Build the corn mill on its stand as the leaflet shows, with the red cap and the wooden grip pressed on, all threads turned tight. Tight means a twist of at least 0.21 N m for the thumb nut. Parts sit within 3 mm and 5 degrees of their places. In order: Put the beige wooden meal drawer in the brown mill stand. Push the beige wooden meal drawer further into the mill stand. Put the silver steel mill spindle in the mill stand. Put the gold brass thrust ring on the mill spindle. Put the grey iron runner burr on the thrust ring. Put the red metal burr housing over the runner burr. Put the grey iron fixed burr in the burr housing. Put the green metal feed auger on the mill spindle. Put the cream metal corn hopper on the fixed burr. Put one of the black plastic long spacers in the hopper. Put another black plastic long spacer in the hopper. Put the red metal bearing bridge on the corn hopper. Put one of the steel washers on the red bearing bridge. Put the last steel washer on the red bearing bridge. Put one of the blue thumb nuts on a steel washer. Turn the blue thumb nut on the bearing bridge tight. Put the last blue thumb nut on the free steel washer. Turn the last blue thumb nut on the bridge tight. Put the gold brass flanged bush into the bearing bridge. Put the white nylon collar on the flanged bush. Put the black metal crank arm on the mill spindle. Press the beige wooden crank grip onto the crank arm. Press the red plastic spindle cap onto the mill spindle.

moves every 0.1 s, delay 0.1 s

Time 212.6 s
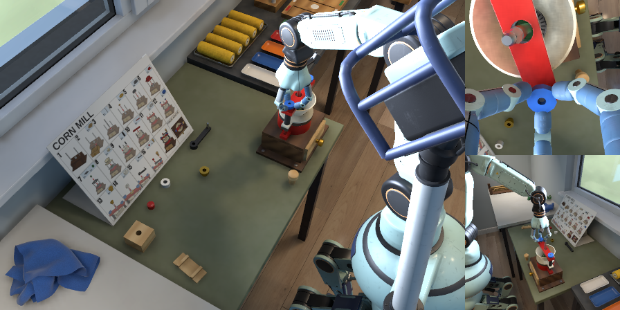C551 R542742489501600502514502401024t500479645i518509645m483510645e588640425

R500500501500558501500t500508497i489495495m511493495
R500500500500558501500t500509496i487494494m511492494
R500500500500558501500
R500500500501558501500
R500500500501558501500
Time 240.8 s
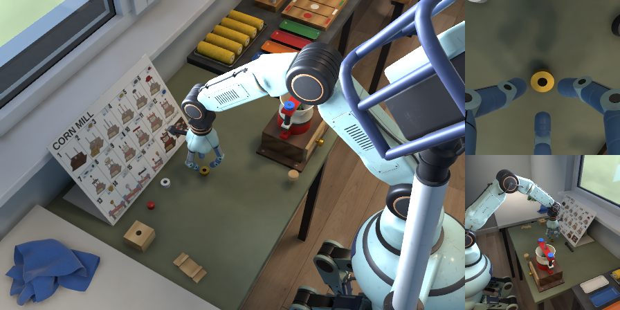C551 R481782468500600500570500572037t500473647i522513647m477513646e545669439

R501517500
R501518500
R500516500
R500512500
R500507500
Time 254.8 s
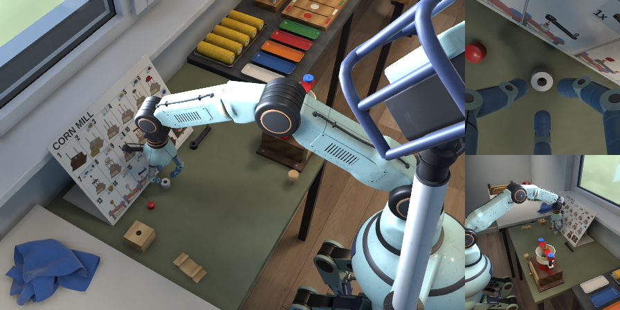C551 R451784458501600500549499587034t500475647i522513647m479512646e528690435

R500519500
R501518500500500501500
R501514500
R500510500
hold
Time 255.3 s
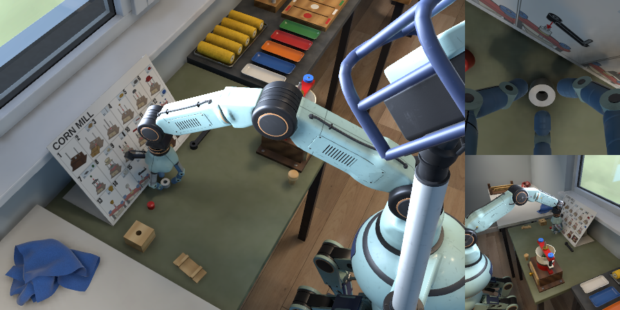C551 R452793458500600500549500587034t500475647i522513647m479512646e527694435

R500502500
Rt500507500i495497500m504497500
Rt500512500i490494500m510494500
Ri490494500
Rt500504498i495497498m505498498
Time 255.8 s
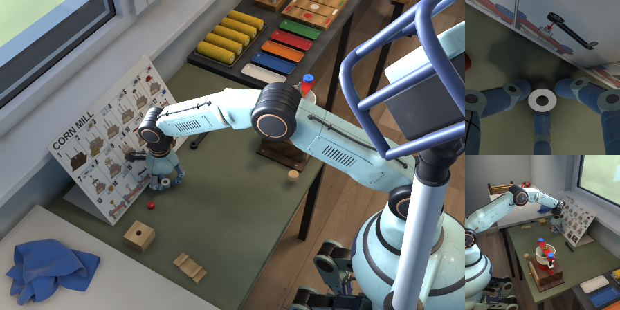C551 R452794458500600500549500587030t500478647i520512647m480511646e527695435

Rt500507495i490494493m510495494
Rt500512492i483491489m516491489
Rm515491491
Rt500511495m515492492
hold
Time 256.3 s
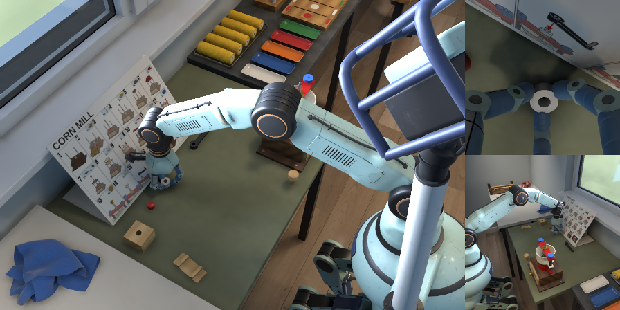C551 R452794458500600500549500587021t500483646i517510646m484508646e527694435

Rm515493492
hold
R500497500
R500485500
R504472500
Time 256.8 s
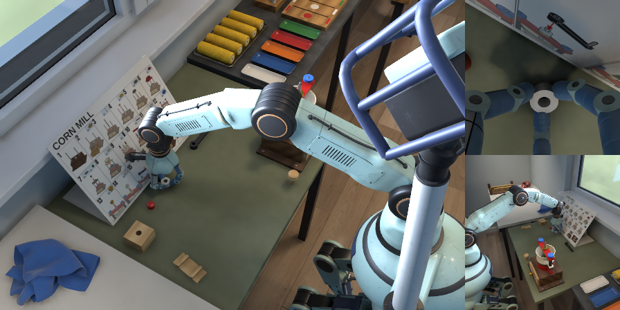C551 R452794458500600500549500587021t500483646i517510646m484508646e527694435

R520465507
R536464515
R546465520
R549468522
R551469524500501499500
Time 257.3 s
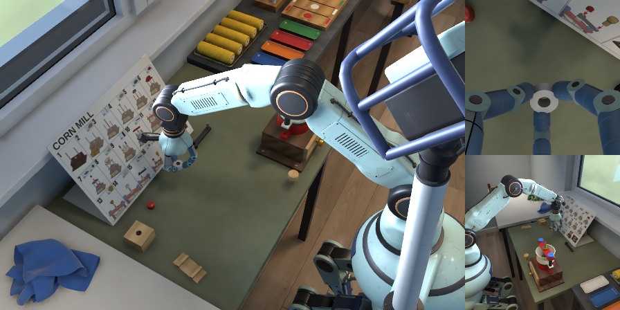C551 R465776463499600501549500587021t500483646i517510646m484508646e538675436

R551470523
R550470522i485490491m515494492
R550470523
R551470523
R551469524501500499500
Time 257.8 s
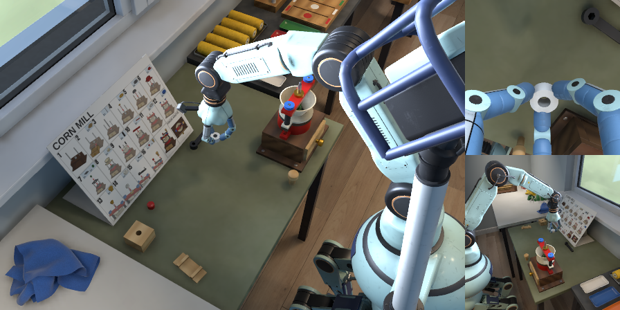C551 R490761475499600501549500587021t500482646i517509646m484509646e559656437

R551469523
R551469523
R550469523
R551469523500500498500i483492491m514493493
R551468523
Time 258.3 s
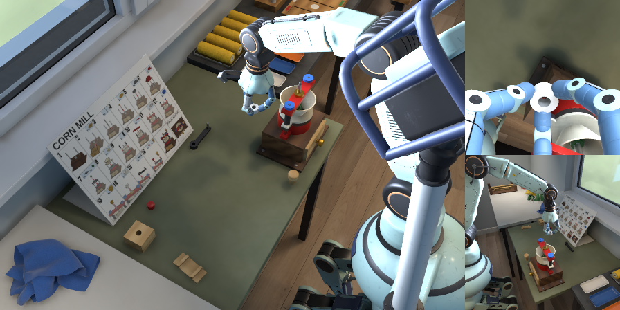C551 R517744487499600501549499587021t500482646i518509646m485509645e577645433

R550469522
R545473521
R541479520
R530491515
R519502509
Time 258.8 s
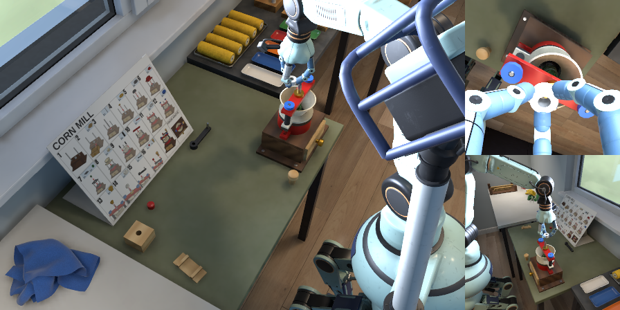C551 R545728500500600501549499587021t500482646i517509646m484509646e588641428

R509504505
hold
hold
hold
R500504500
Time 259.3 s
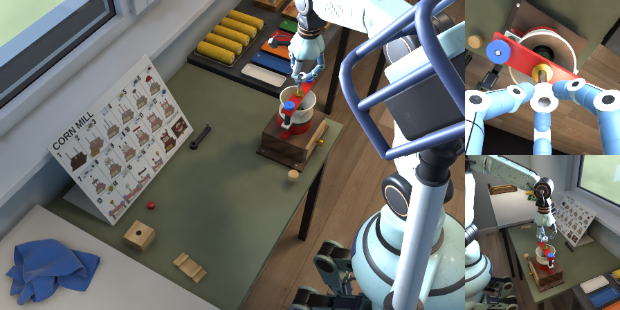C551 R550728503501600501549499587021t500483646i517509646m484509646e588641428

R500508499
R500511499
R500512500
R500513500
R500514500
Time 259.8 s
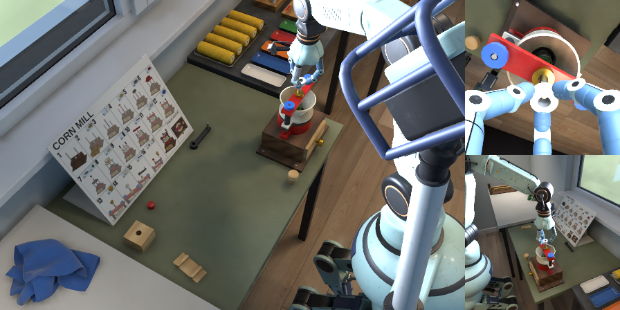C551 R550733502501600501549499587021t500482646i517509646m484509646e588641429

R500513500
R500511500
R500510500
R500510500t500508497i487493494m511495495
R500507500t500503499i496498498m504498498
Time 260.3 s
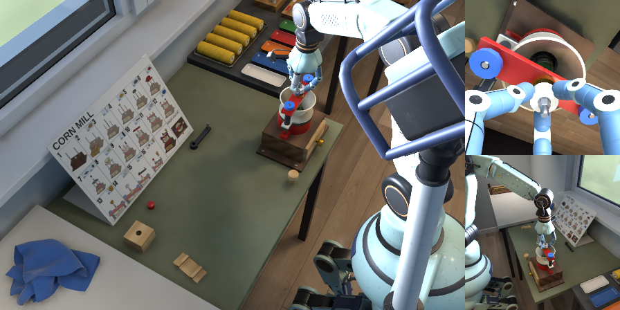C551 R550740502501600501549499587021t500482646i517509646m484509646e586642431

Rt500499500i501501500m499500500
Rt500497500i503502500m497502500
Rt500497500
hold
Rt500498500
Rt500498500m499501500
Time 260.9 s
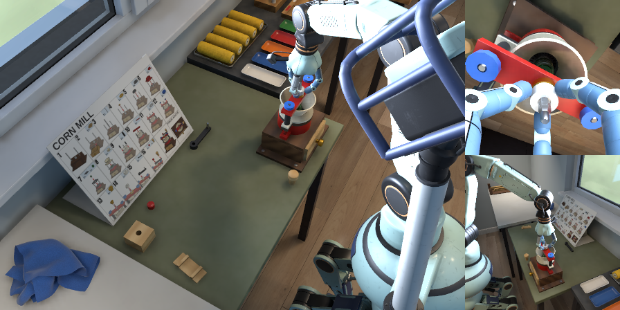C551 R550741502501600501549499587027t500479646i520511646m481510646e586642432

Rt500498500
Rm499501500
Rt500499500
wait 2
R499488500t500498501i501501501m498501501
R498476500
R495471498t500499500i501501500
R490472497
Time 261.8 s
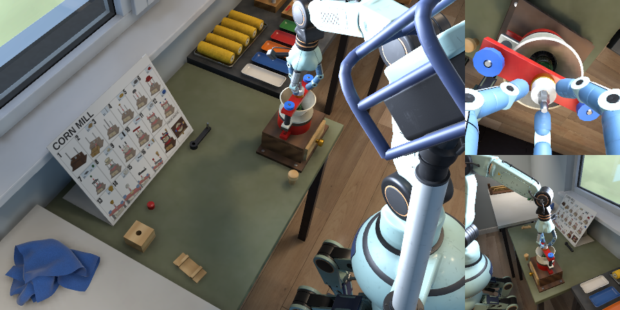C551 R550737502501600501549499587032t500476647i521512647m479512646e587642430

R481481497
R473493497
R467507498
R463519498
R459529498499501501500
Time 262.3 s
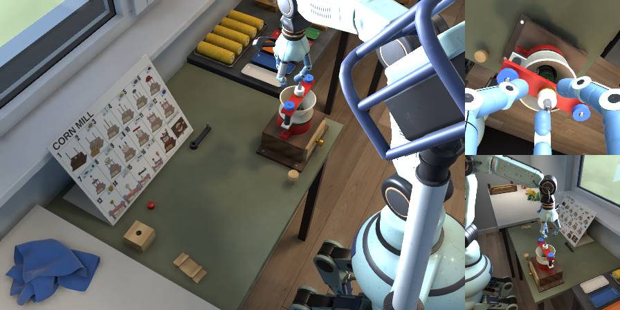C551 R539729501501600501549498587034t500475646i521512646m478513647e584643431

R457535497
R454537497
R452535497
R452534496
R451534496500500501500
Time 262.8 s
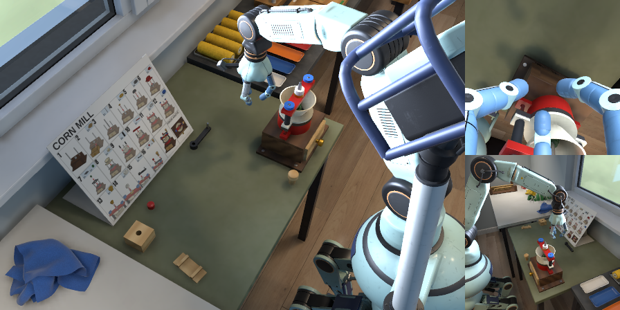C551 R514746499501600500550499586034t500475646i521512646m478513647e570652441

R451533496
R450533496
R451532496
R452532496500500501500
R458530497
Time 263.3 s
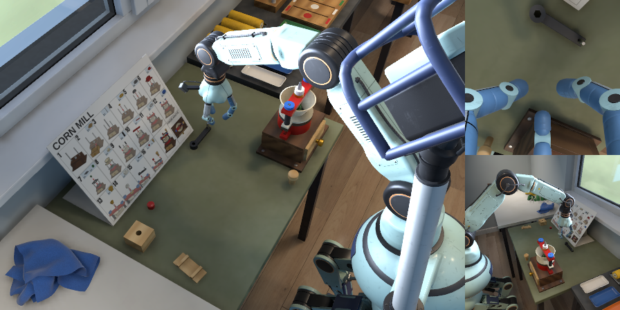C551 R487765496501600500550499586034t500475646i521512646m478513647e551669449

R464528498
R476523499
R488518500
R496510501
R499503501500500501500
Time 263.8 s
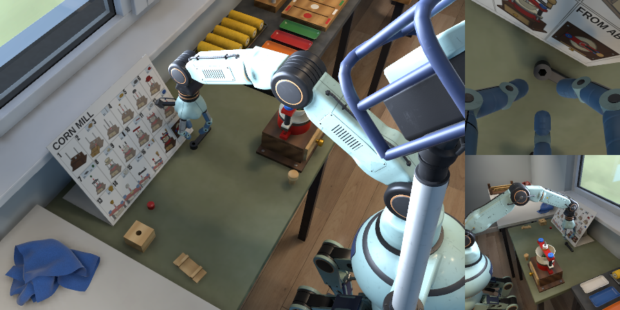C551 R471778495501600500550499586034t500475646i521512646m478513647e539686452

hold
hold
R500510500
R501521500
R501527500
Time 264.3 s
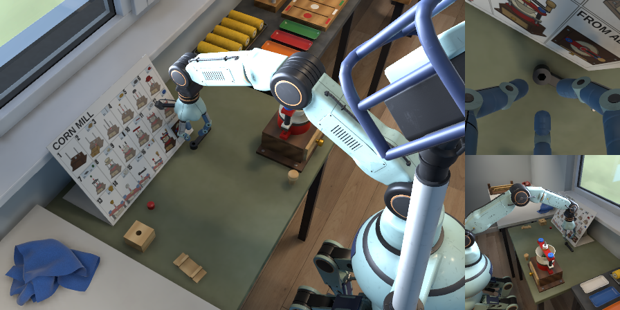C551 R470781495500600500550500586034t500475646i521512646m478513647e538687452

R500526500
R500522500
R500514500
R500508500
hold
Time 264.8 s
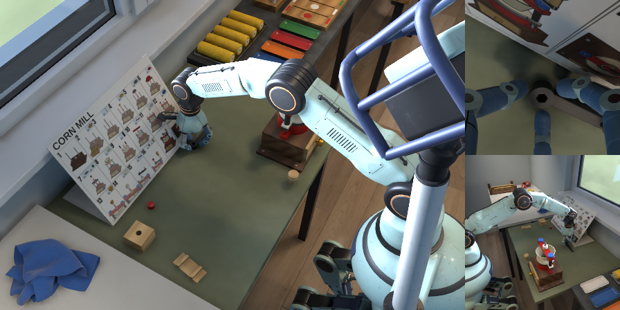C551 R471793495501600500550500586034t500475646i521512646m478513647e536693454

hold
Rt500505500i495497500m506497500
Rt500511500i490494500m511494500
Rt500511500
Rt500504499i495497498m506497498
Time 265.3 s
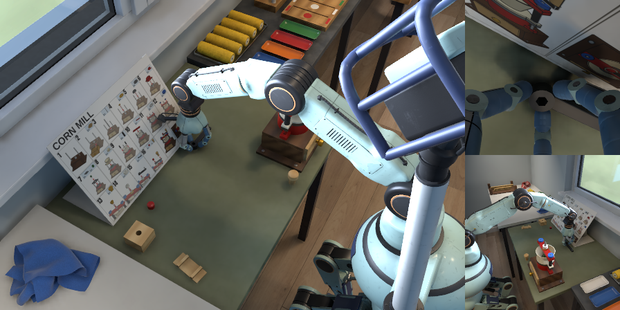C551 R471794495500600500550500586021t500482647i516509647m484510647e536693454

Rt500511493i485491490m516490489
Rt500522486i473484479m528483477
Rt500527482i467482473m533480471
Rt500527483
Rm532481473
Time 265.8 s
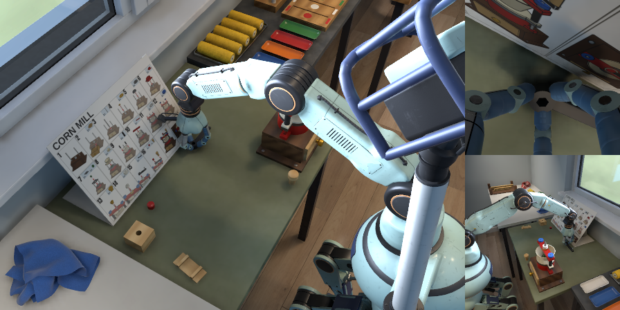C551 R471794495500600500550500586017t500484645i515508645m486508646e536693454

hold
hold
R500487499
R502474499
R513467500
R525464501
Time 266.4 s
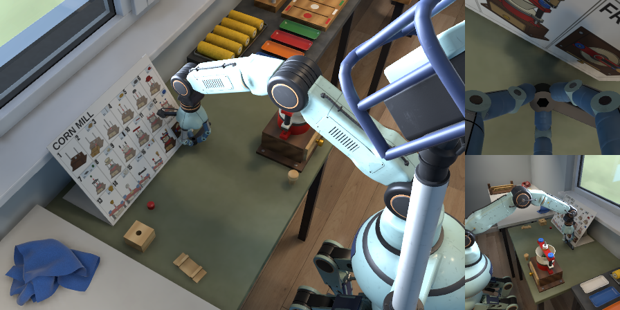C551 R471787495500600500550500587017t500484645i515508645m486509646e537689453

R536462503
R544463504
R547465504500499499500
R549464504
R548464504500500499500
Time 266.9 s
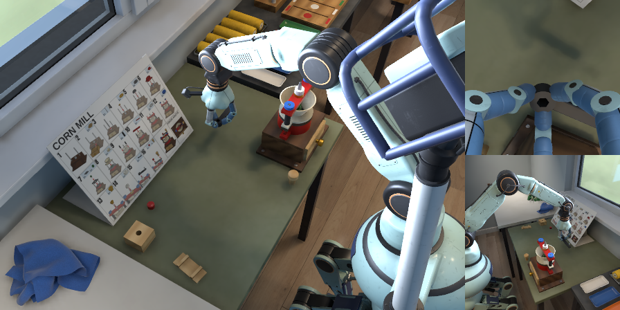C551 R493767497500600500549500587017t500484645i515508645m486509646e552667449

R549463505
R548464505
R547464505500500498500
R546462504
R544461503
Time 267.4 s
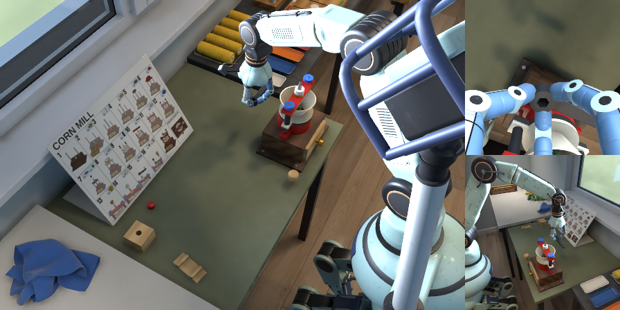C551 R520747499500600501550499587017t500484645i515508645m486509646e571651441

R544460504501499499500
R544461504
R542469504
R540479505
R529494504
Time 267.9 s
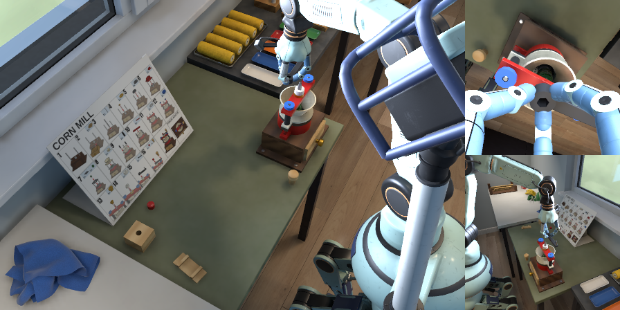C551 R543727501500600502549498587017t500484645i515508645m486509646e586642430

R519503503
R508504502
Rt500525484i467482473m531479473
hold
R500500500
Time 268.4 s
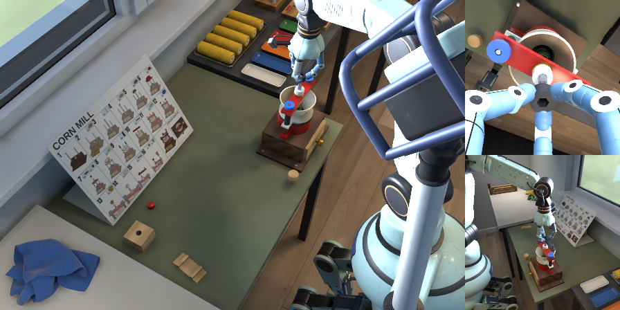C551 R550728503501600502549498587017t500484645i514508645m486508646e588641428

R500501500
R500504501500501499500
R500507501
R500509500501501500500
R500510500
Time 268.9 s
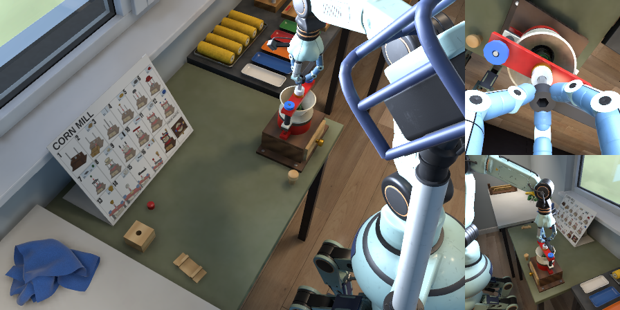C551 R550730503502600502550498587017t500484645i514508645m486508646e588641429

R500509500
R500508500
R500506500
R500506500
R500507500
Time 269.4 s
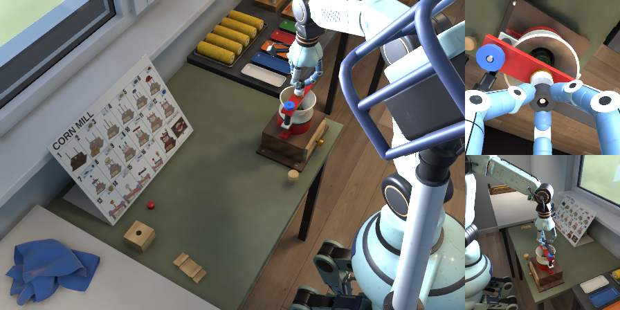C551 R550734503502600502550497587017t500484645i514508645m486508646e587641430

R500508500t500520489i474486482m525484482
R500506500t500507497i490495495m509494495
Rt500499500i501500500m499500500
Rt500497500i503501500m498501500
Rt500497500i502501500m498501500
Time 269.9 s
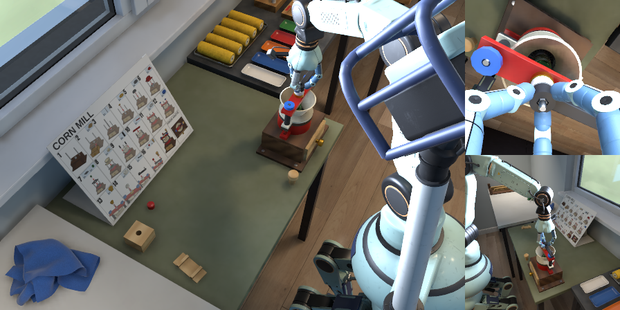C551 R550737503502600502550497587020t500482645i516509646m484509646e587642430

hold
hold
Rt500501500
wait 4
R499487500t500494500i506503500m494504500
R499476498t500493501i506504501m493504500
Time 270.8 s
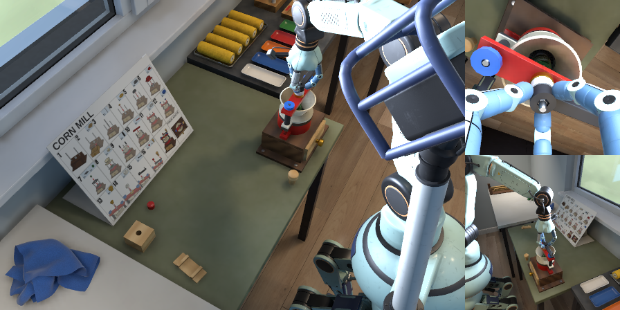C551 R550737503502600502550497587023t500481645i517510646m483510646e587642431

R499478488t500493501i506504501
R498486479t500496501
R497496473499500500500
R498505470
R498510468t500499500
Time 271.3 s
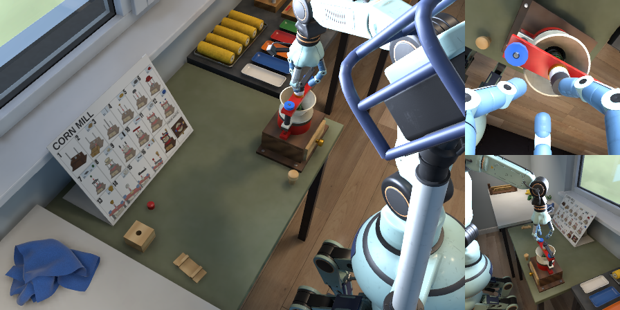C551 R550728497501600503550497587038t500473646i523514646m476514646e591639423

R498514465i501500500
R498519460499499500500
R498525456
R498534459498500501500
R497543464498500501500
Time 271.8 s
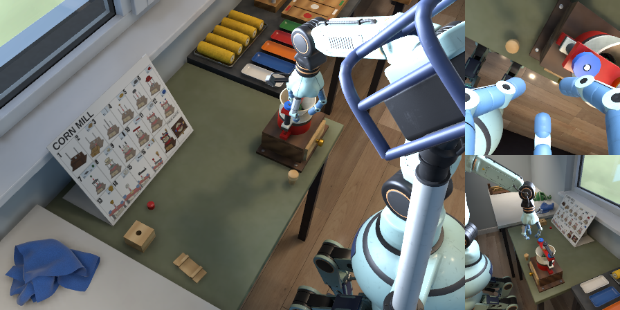C551 R549738474502600502549497587040t500472646i524514647m476514646e597637413

R497549473
R498552481
R499550488499499501500
R499543495
R500533499499500501500
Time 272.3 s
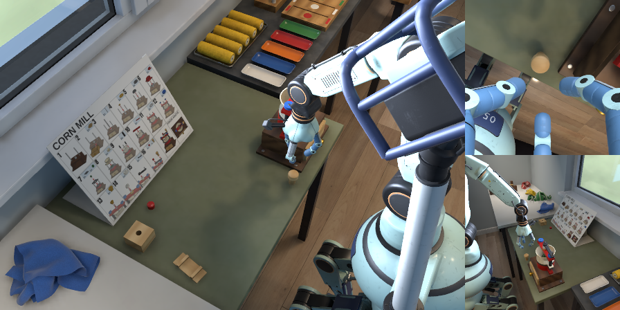C551 R548765460501600500549499587040t500472646i524514647m476514646e590639420

R500522500
R500510500
hold
R500500500
hold
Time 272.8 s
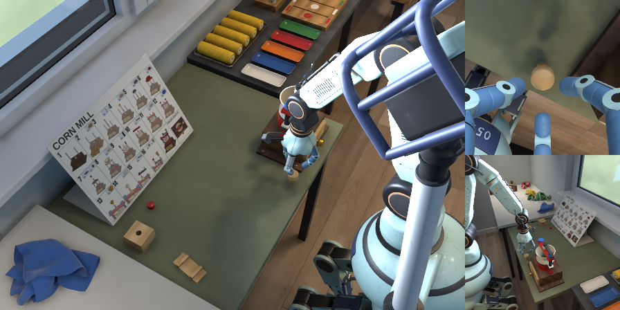C551 R548775460501600499549500587040t500472646i524514647m476514646e583642426

R500502500
R500509500
R500516500
R500521500501500500500
R500521500
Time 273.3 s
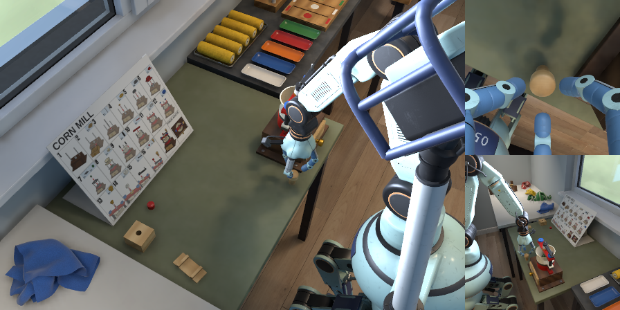C551 R548779460501600499549501587040t500472646i524514647m476514646e581643429

R500517500
R501512500
R501506499
hold
R500500500
